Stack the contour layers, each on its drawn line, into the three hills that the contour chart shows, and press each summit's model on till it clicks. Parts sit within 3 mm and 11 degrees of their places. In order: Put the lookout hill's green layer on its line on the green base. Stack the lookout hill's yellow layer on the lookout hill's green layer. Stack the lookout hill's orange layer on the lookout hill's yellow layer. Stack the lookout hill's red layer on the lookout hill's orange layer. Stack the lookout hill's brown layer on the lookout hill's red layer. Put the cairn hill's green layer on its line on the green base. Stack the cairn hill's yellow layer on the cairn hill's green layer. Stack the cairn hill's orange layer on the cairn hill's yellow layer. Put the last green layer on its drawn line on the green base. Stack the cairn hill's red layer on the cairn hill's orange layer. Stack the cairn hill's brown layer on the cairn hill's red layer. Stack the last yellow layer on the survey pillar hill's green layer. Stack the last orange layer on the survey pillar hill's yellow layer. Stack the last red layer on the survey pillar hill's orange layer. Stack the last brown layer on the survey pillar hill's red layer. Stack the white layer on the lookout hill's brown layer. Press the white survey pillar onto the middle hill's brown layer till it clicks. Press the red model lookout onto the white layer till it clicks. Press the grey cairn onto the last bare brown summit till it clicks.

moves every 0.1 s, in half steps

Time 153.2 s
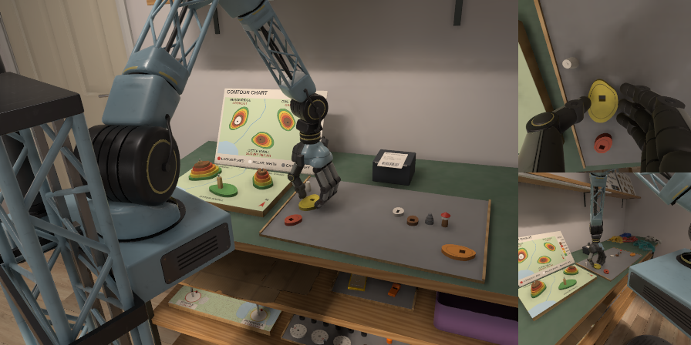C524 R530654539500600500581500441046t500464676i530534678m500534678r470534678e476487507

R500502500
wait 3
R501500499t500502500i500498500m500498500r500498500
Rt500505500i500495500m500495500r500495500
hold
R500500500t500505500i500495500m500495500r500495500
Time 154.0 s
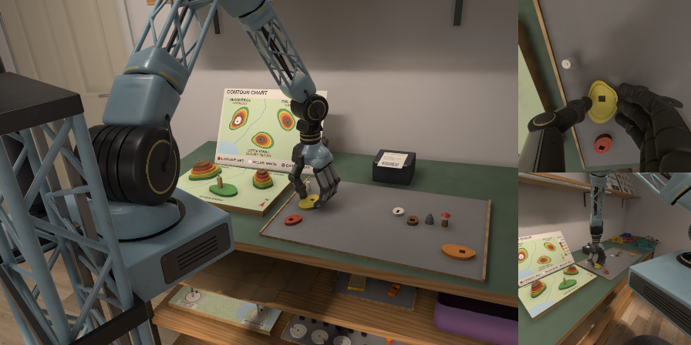C524 R530654539500600501581500441040t500467676i530531678m500530678r470531678e477487507

Rt500505500i500495500m500495500r500495500
Rt500505500i500495500m500495500r500495500
Rt500505500i500495500m500495500r500495500
Rt500499500i500495500m500495500r500495500
Ri500495500m500499500r500495500
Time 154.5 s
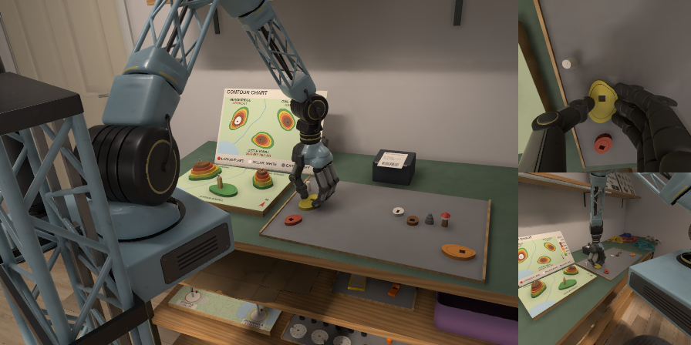C524 R531654539500600501580500441033t500470676i530524678m500527679r470524678e477487507

Ri500495500r500501500
Rt500501500i500495500r500501500
Rt500501500i500495500
Ri500495500
Ri500495500
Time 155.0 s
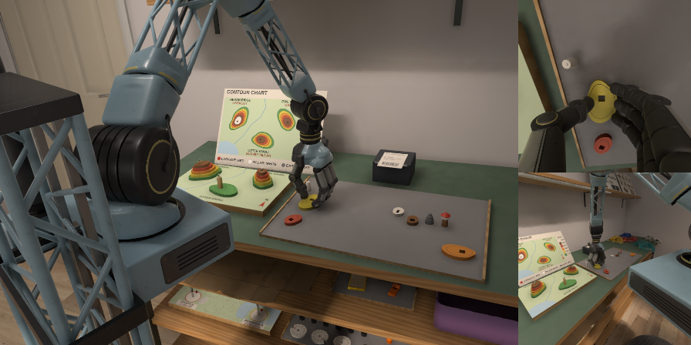C524 R531654539500600501581500441034t500470676i530517678m500527678r470524678e477487507

Ri500495500
Rt500503499i500499499m500498499r500498499
Rt500506498i500498498m500496499r500497499
Rt500509498i500497498m500495499r500495499
R500502500
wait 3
R497484500500498500500
R492464503500494500500
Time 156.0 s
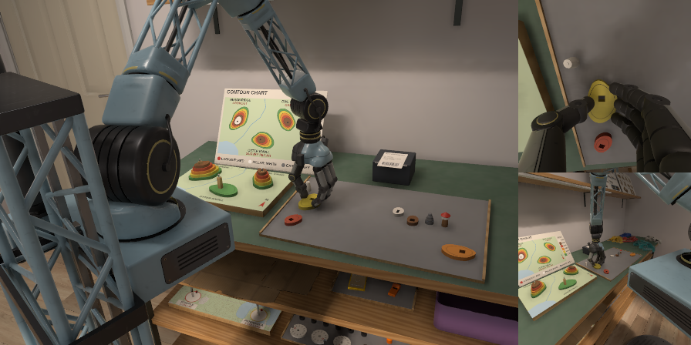C524 R530652539500600500581500441033t500470676i530516678m500527678r470524678e476487507

R471432511500480500500t500507498m500496499r500496499
R446410521500464500500t500506498i500497499r500497499
R414400535500446500500
R390408543500432500500t500507498r500496499
R378436548499426501500t500508498i500496499m500495499
